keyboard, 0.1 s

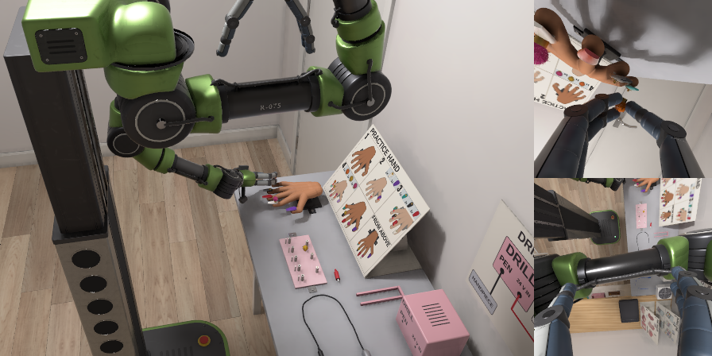R 12 393 806, 0 100 0, 98 0 22, 126, tips 0 -75 146, 12 74 147, -12 74 147. L 53 1151 1359, 83 32 46, -55 39 74, 4, tips 0 12 146, 12 -10 147, -12 -10 147. Base. Camera 2021, 2 65 76, 100 -3 0

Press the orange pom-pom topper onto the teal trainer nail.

L> f2 x4
